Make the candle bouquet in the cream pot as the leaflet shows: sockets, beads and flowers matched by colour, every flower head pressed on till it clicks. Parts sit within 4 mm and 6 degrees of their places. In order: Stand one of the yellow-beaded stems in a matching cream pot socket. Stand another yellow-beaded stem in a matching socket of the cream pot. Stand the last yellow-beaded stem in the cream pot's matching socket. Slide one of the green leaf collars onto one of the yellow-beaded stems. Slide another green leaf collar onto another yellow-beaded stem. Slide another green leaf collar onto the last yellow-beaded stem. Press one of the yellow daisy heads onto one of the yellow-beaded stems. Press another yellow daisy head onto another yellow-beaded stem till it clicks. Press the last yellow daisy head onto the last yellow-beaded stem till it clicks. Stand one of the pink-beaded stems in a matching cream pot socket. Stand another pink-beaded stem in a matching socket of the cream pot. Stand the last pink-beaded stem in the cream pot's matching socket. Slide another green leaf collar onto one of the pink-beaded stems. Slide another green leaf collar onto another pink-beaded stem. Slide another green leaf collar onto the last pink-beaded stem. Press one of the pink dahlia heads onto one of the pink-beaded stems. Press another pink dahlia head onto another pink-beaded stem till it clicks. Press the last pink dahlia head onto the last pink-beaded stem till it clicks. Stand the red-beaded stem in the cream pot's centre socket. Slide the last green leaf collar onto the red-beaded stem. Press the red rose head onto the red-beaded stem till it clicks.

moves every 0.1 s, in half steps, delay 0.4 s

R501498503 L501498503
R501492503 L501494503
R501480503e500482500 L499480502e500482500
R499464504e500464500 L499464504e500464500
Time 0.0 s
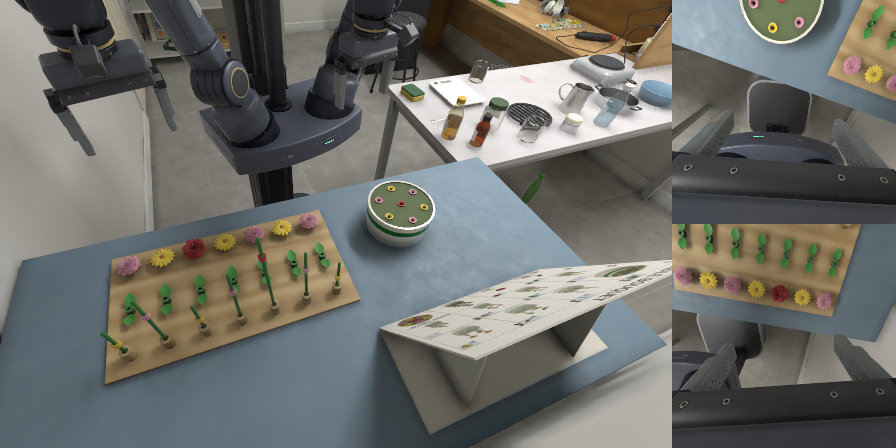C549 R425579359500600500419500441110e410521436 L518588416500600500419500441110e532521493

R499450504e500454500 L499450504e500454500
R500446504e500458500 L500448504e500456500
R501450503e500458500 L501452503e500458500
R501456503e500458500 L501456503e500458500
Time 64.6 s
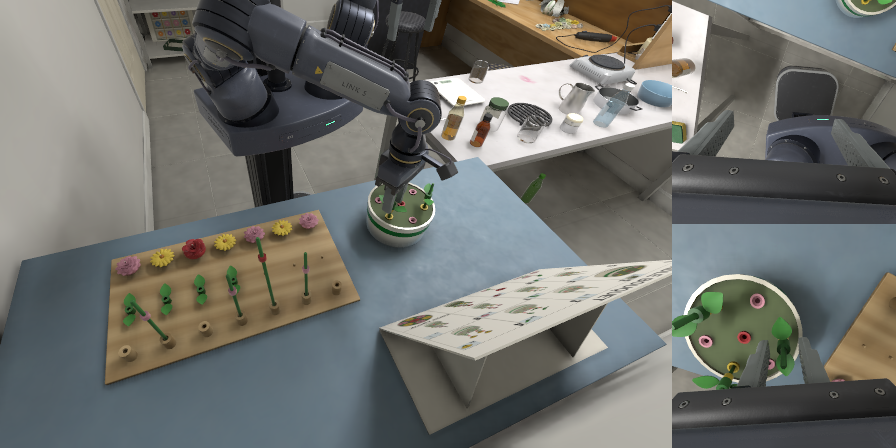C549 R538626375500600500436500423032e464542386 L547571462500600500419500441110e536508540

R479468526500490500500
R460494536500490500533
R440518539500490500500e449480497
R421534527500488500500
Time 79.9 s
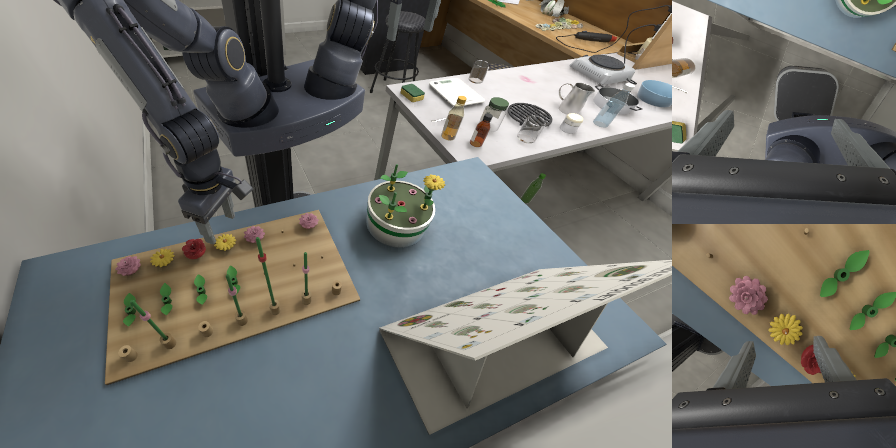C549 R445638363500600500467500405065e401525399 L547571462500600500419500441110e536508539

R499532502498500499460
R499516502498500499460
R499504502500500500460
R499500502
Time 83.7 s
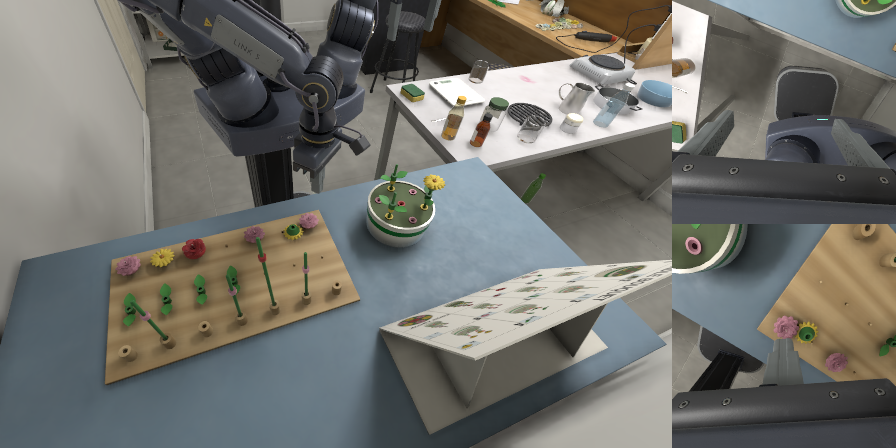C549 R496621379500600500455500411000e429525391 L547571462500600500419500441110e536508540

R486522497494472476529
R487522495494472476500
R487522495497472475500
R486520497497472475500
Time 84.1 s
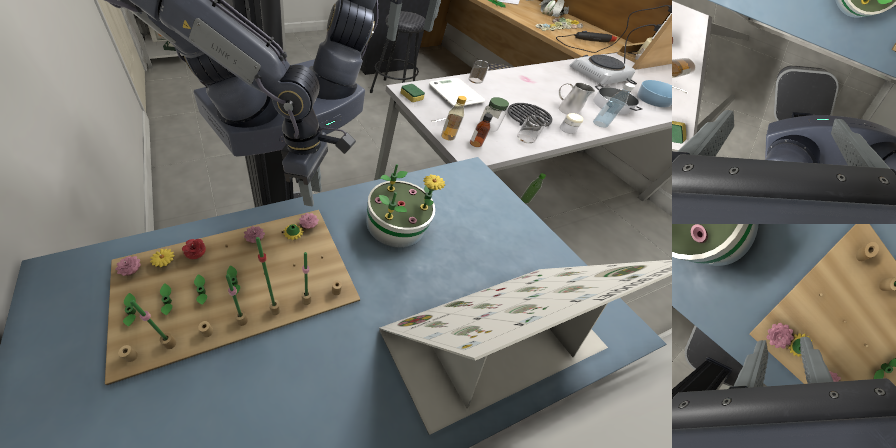C549 R494626377515599495471500404043e422525392 L547571462500600500419500441110e536508540

R486522499499472476500
R486520499501474475500
R486522499502472473500
R486520499501472475500
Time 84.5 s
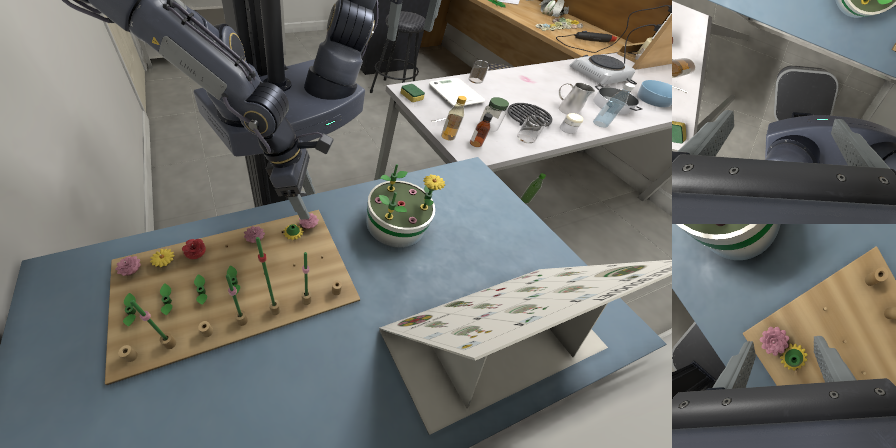C549 R491631376534594497492500400065e412528392 L547571462500600500419500441110e536508539

R485520500503472475500e423602489
R485520500505474476500e429610494
R485518500505474476500e437608501
R487516501506474479500e454600503
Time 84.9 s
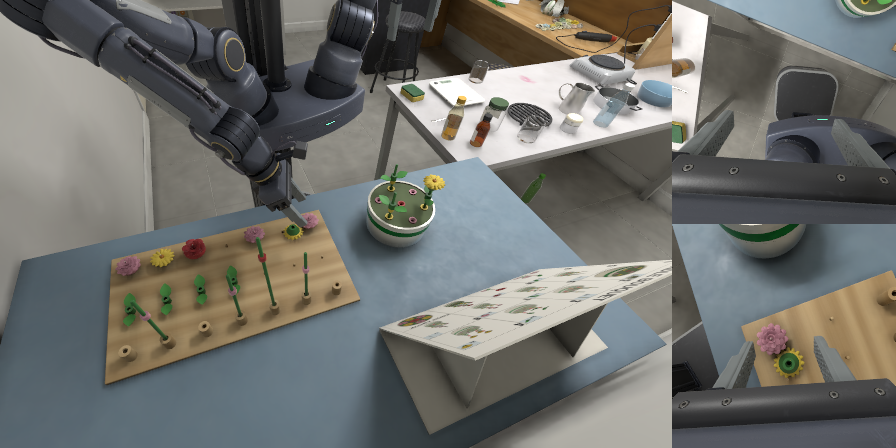C549 R488636375550586507512500401065e397540389 L547571462500600500419500441110e536508539

R488514504505478481500
R492508503504486489500
hold
hold
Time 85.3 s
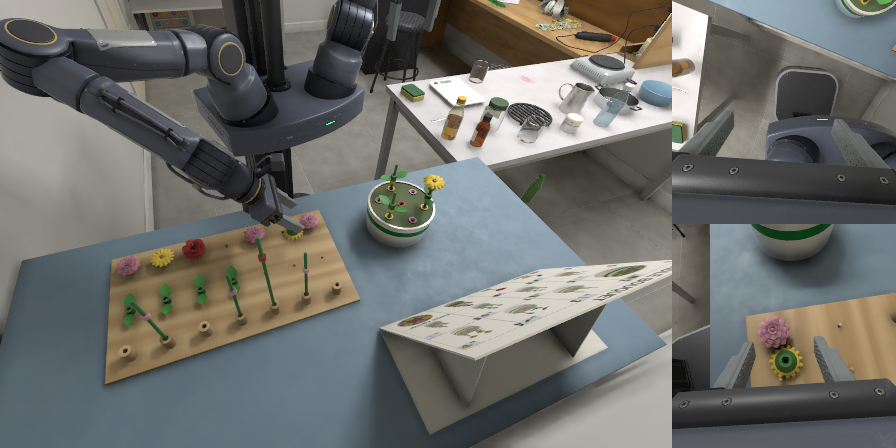C549 R485640375562576521532500405065e382562387 L547571462500600500419500441110e536508539

hold
R501516503
R501532503
R503536503
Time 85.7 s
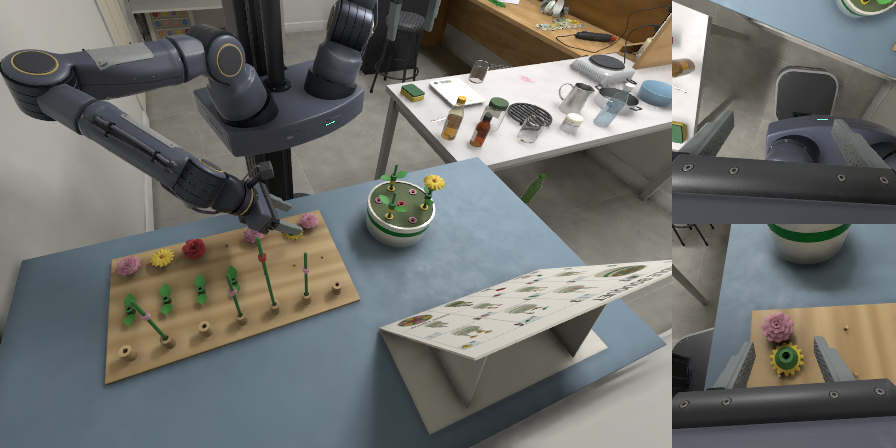C549 R484641375565571528540500408065e378574388 L547571462500600500419500441110e536508539

R501530503
R499528504
R499522502
hold
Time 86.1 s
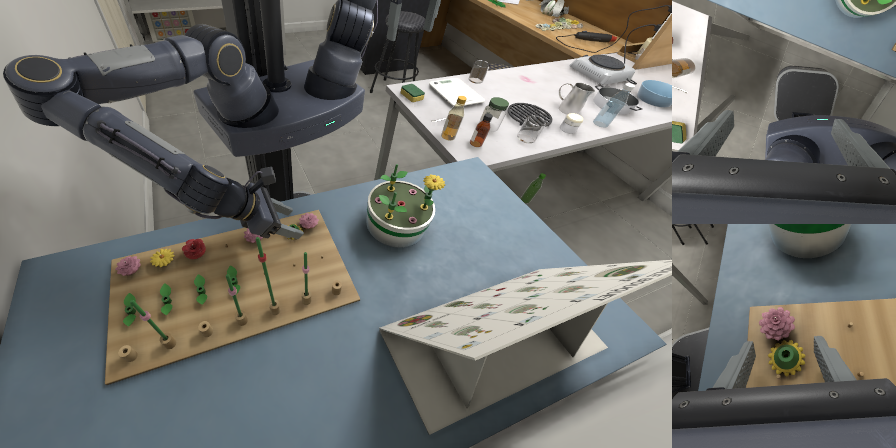C549 R484646375565571529540500408065e379576387 L547571462500600500419500441110e536508539

hold
R499498502
R499498502500500500460
R499498502500500500460
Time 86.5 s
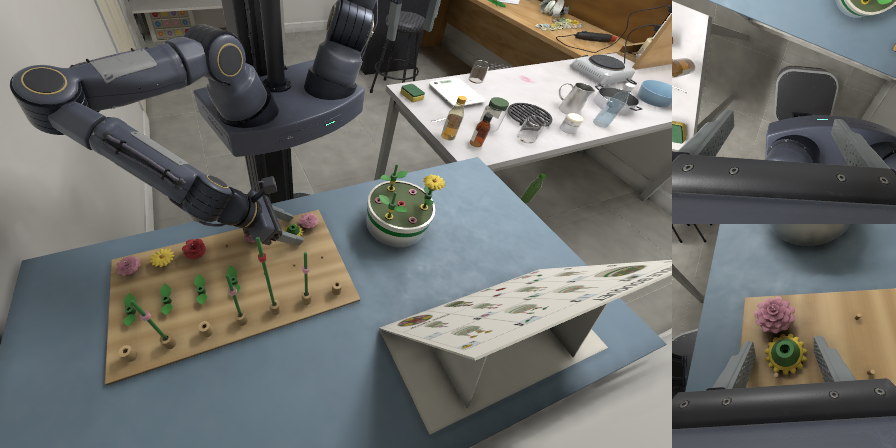C549 R484652375565571528540500408065e379580386 L547571462500600500419500441110e536508539

R501498503500500500460
R501498503500500500460
R499498502500500500460
R499498502498500499490
R499500502498500499490
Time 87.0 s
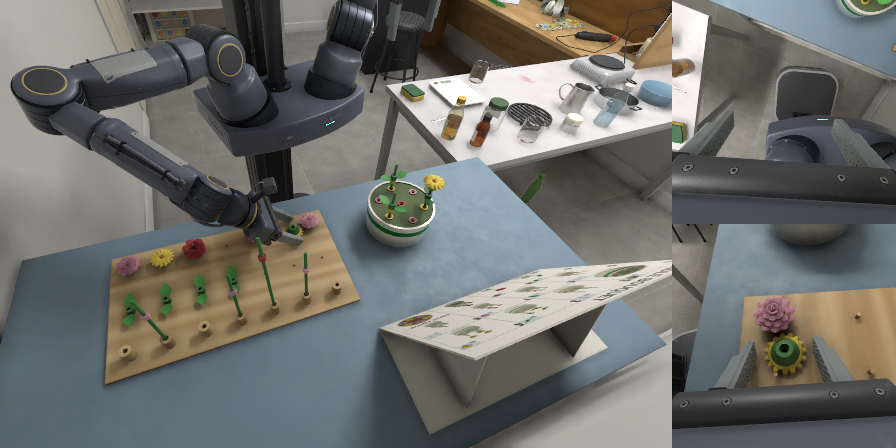C549 R484652375565571528540500408056e379580386 L547571462500600500419500441110e536508539

R499500502500500500490
R499498502
hold
hold
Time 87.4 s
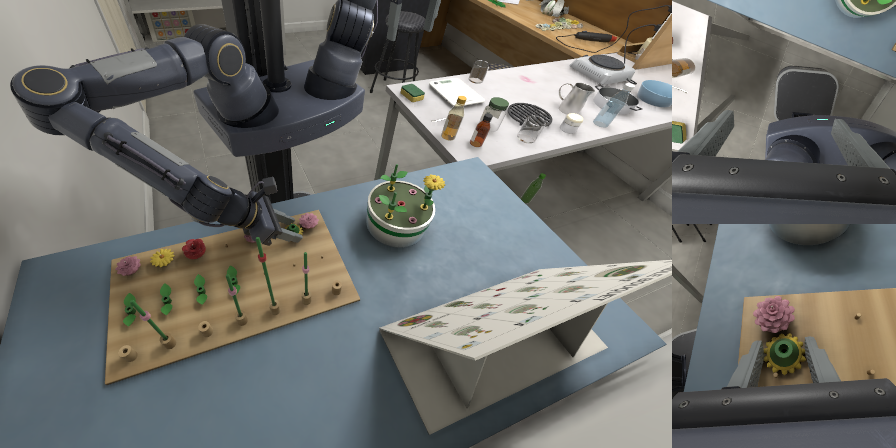C549 R484652375565571528540500408046e379580386 L547571462500600500419500441110e536508539

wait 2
R501498498
R503496493
R503492488
R503486486
R501480487
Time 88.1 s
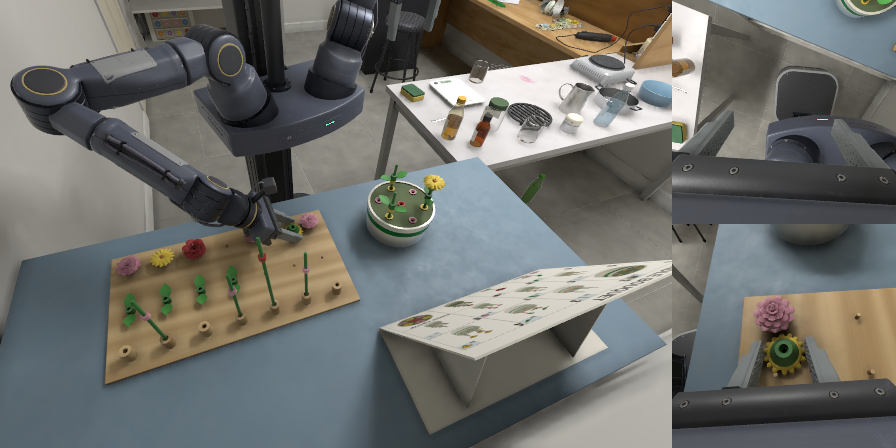C549 R484652375565571528540500408046e379580386 L547571462500600500419500441110e536508539

R502474490
R501472492506506502500
R502474494512510507500
R501478496520516510500
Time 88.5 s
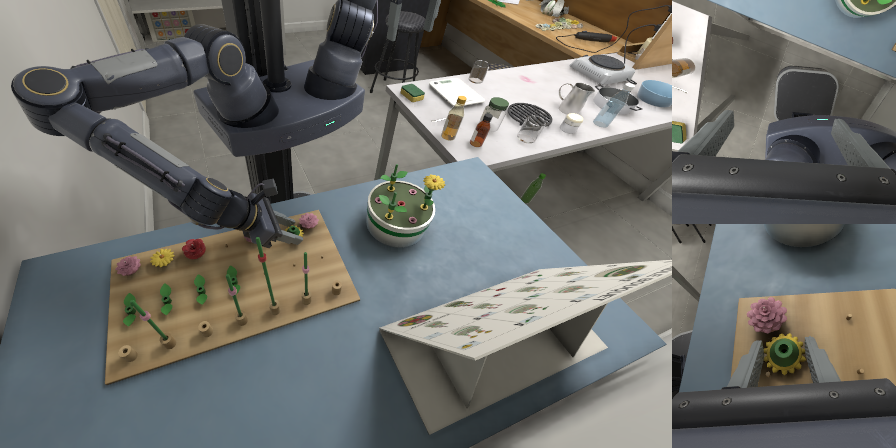C549 R485650372565571528540500408046e380580385 L547571462500600500419500441110e536508539

R503480497523520511500
R503480499526524515500
R501482498526524515500
R501482496526522515500e513482494
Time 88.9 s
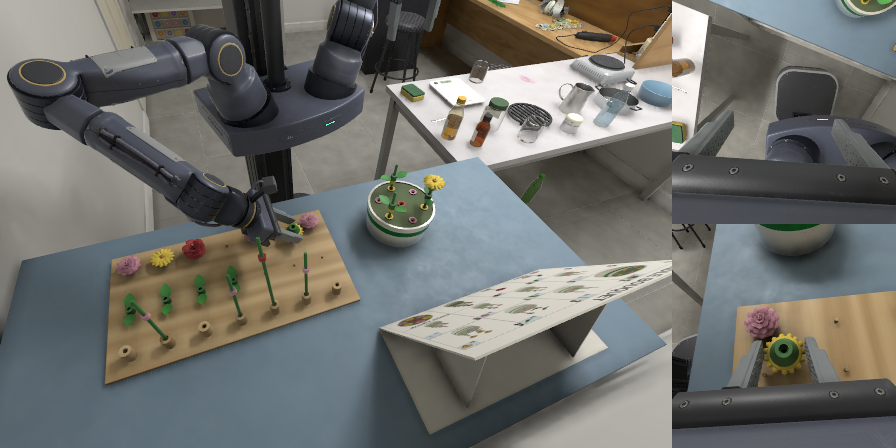C549 R485645370564571529536505407046e381576385 L547571462500600500419500441110e536508539

R501484498529522514500
R503486499527522513500
R503488499526524515500
R503488499526524515500
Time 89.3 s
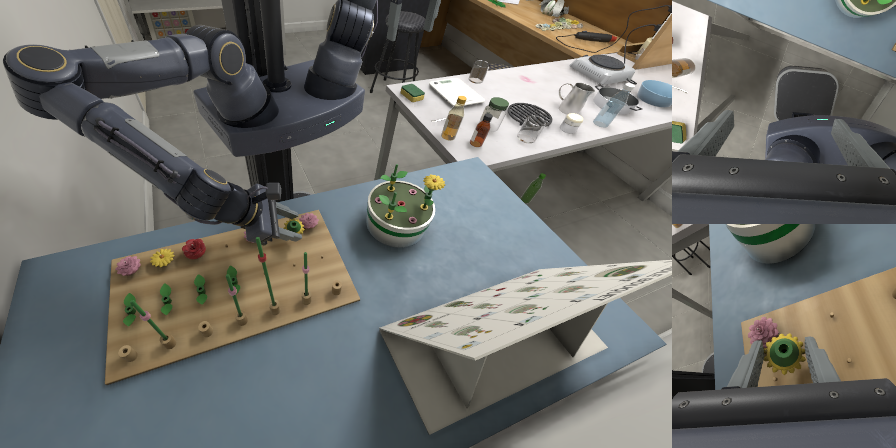C549 R486641369562572532519526405046e385570383 L547571462500600500419500441110e536508539

R501490498526524515500
R501494498527522513500
R503496499527522513500
R503498497526522515500
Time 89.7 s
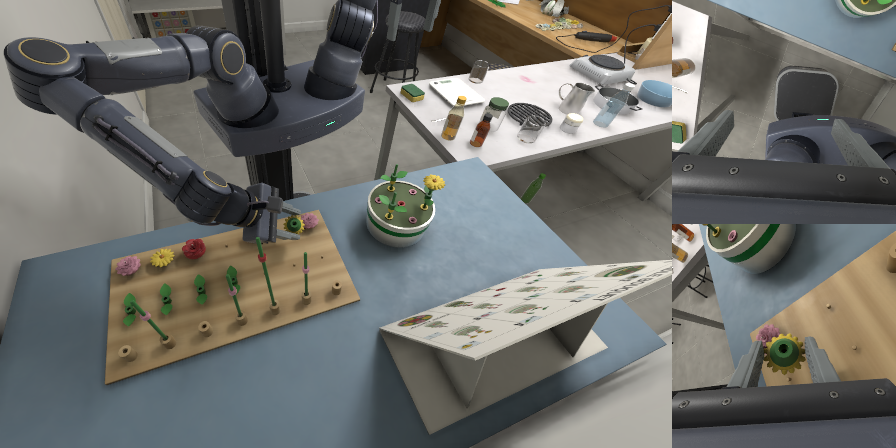C549 R486638368560571536499546411046e388566382 L547571462500600500419500441110e536508539

R503498499526524515500
R503496499526524515500
R501496498526522515500
R503496499528522515500
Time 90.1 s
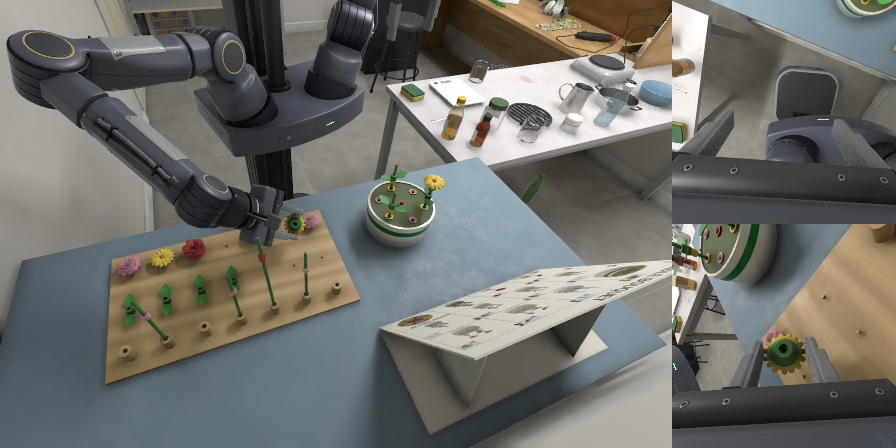C549 R487637367560569540479562424046e391564381 L547571462500600500419500441110e536508540

R503498499529524514500
R503498499527524513500e507504494
R503496499526524515500
R503496499526522515500
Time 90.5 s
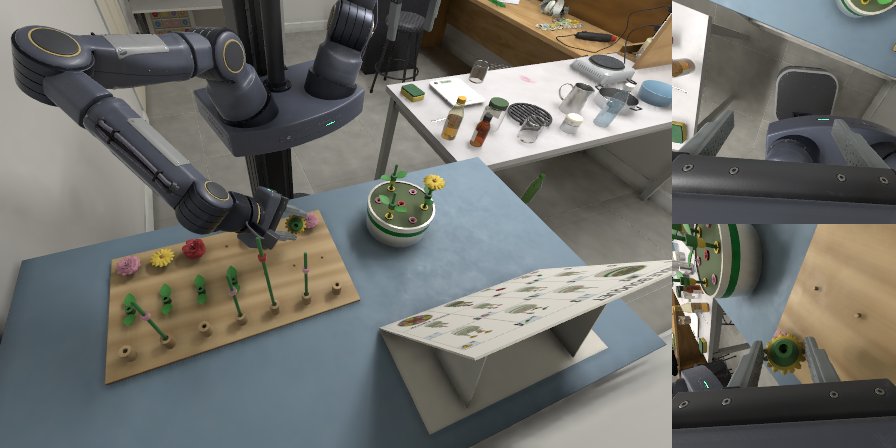C549 R487637367559568544460572443046e394562380 L547571462500600500419500441110e536508540

R503498499526522515500
R503496499527524513500
R501496498527524513500
R501496498526524515500
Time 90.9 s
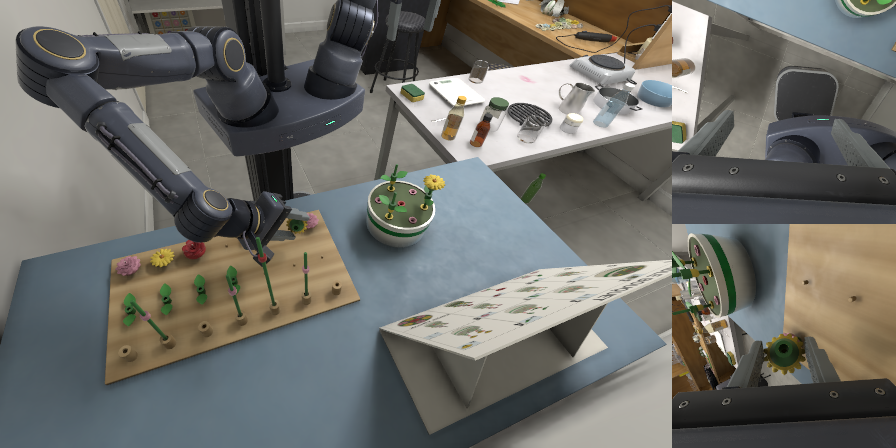C549 R488636366560565547444576467046e396561379 L547571462500600500419500441110e536507540

R503498499528524515500
R504496500528522515500
R502498501527522513500
R503498499525524512500
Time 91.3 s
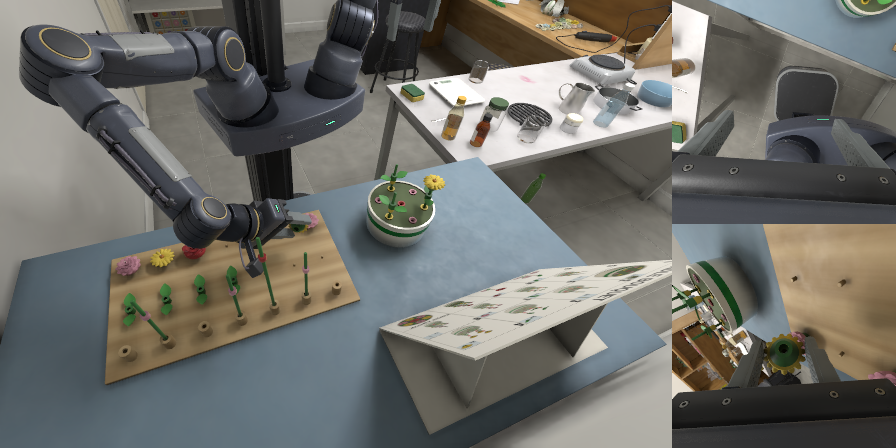C549 R488636365562561549433574493046e398561378 L547571462500600500419500441110e536507540

R501498498526524515500
R503498499526522515500e505502498
R503500499526522515500
R503504499527524513500
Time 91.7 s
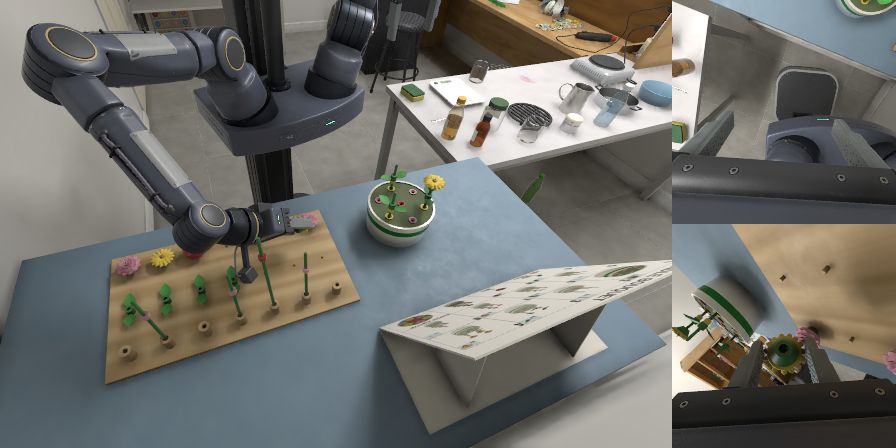C549 R489636365564558551426564520046e401560377 L547571462500600500419500441110e536507540

R502506501527524513500
R502510501526524515500
R502510501528522515500
R502512501526522515500
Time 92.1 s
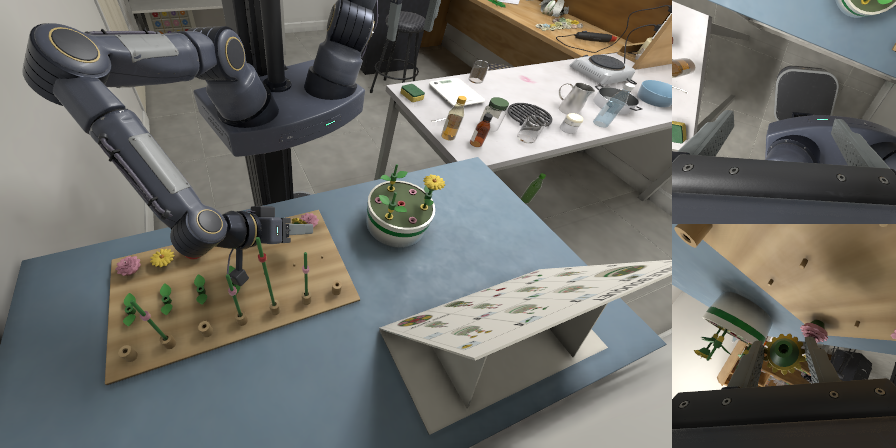C549 R489636364567555551425549545046e401560377 L547571462500600500419500441110e536508540

R503512499527524513500
R501514498527524513500
R500516500526522515500
R502516501521518512500
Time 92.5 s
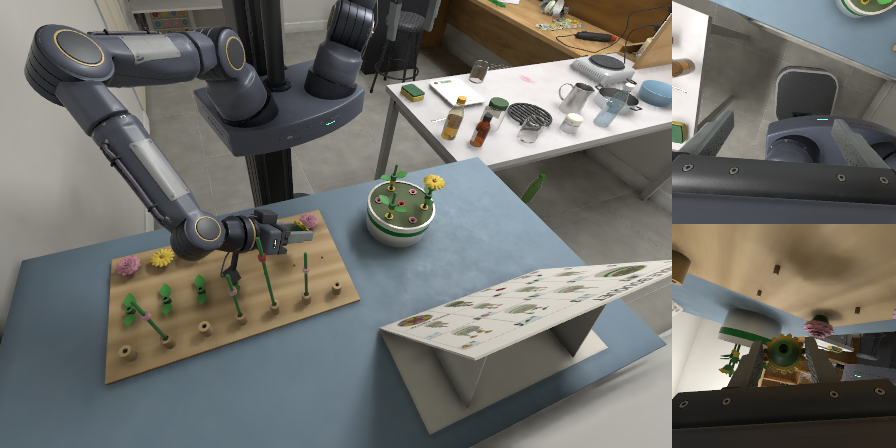C549 R490638363570551550431530566046e403560376 L547571462500600500419500441110e536508540

R502518501514514508500
R499520502
R499520502502502501500
R499518502
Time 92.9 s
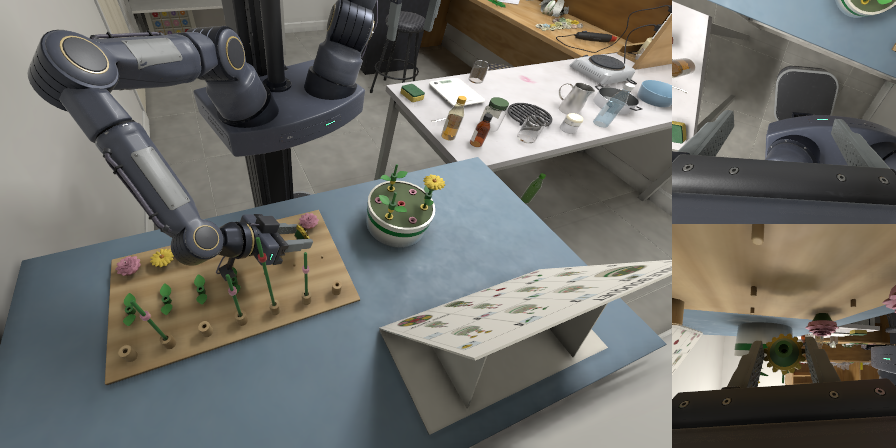C549 R490642363573549548441508581046e404561375 L547571462500600500419500441110e536508540

R499516502
R499512502e499512497
R499508502e496512499
R499504502
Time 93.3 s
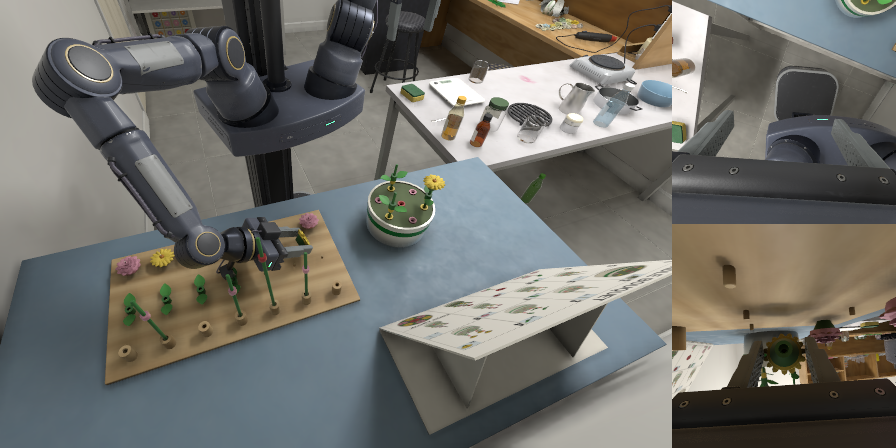C549 R490646363574548547447500585046e405564374 L547571462500600500419500441110e536508540

R499502502
hold
hold
hold
